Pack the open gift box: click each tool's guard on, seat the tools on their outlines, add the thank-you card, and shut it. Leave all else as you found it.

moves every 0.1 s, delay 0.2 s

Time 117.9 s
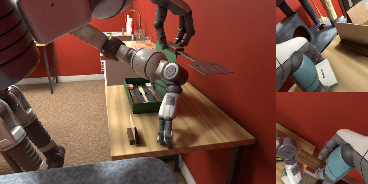C523 R527529414500600500599500516022t522533653i530575655m506577653e448510313 L526622422501600499524501597078t521495653i530396655m506395654e465556533

L500508501t500492500i500504500m500502500
Lt501479500i500511500m500505500
Lt502466498i500519499m500509499
Lt502464497i500521498m500511499
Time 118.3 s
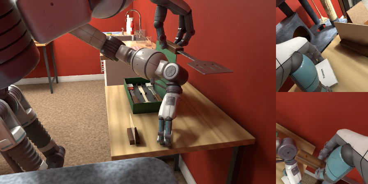C523 R526529414500600500599500516022t522533653i530575655m506577653e448510313 L526622422501600499524501597078t521495653i530396655m506397654e465556532

L500507501t502465496i500522497m501512498
L500505501t502465496
L500500501
L500493501
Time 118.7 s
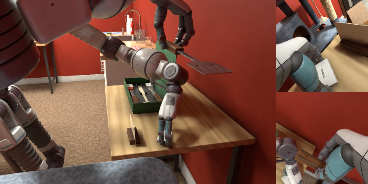C523 R526529414500600500599500516022t522533653i530575655m506577653e448510313 L526622422500600499524500597074t521492653i530398655m506397654e465556532

L501485501
L501476500500500500500
L499473500
L499472500e506487507
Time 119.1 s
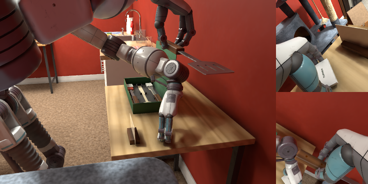C523 R527529414500600500599500516022t522533653i530575655m506577653e448510313 L526617422501600499524500597074t521492653i530398655m506397654e466554534

R500499500500499500500 L497472500500499501500
R498493502500494500500 L484474501500496502500
R496486505500488500500 L468478504501493503500
R491482509500483500500 L460480512501491504500
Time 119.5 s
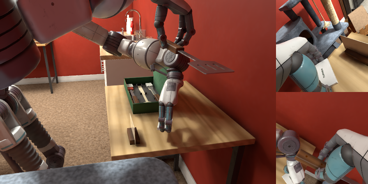C523 R527528414500600500598500519022t522533653i530575655m506577653e448510313 L523605422499600500522500598074t521492653i530398655m506397654e468550538

R487483513500481500500 L459481520500489505500
R484486517500479500500 L462485530500487506500e481502547
R482488521500477500500 L464487538500486507500e478501551
R479490524500475500500 L467488546500486507500e472500555
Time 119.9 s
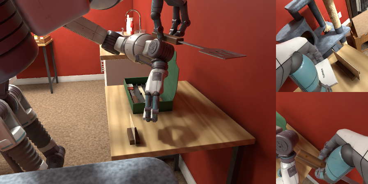C523 R522521419500600500590500544022t522533653i530575655m506577653e448508313 L507597430494600500506500600074t521492653i530398655m506397654e462551555

R475493526500474500500 L468491552499485507500e466501557
R472495529500473500500 L470491558499484507500t504465496m500512498
R470498532500471501500t506532490i499476490 L470493563499483508500
R469501534500470501500 L474494567498483508500
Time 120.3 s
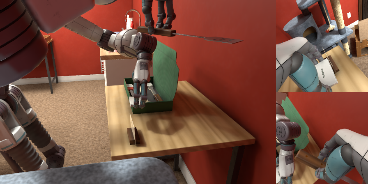C523 R512518430501600500568499574022t522533653i530575655m506577653e451509315 L494593451486599497484501599074t521492653i530398655m506397654e449550579

R468504535500469501500 L477496570498482508500
R467508536500469501500 L479498573497482508500e438483558
R466510536500469501500 L481498574497482508500e435477555
R465514537500469501500 L484499575497482508500e434473550
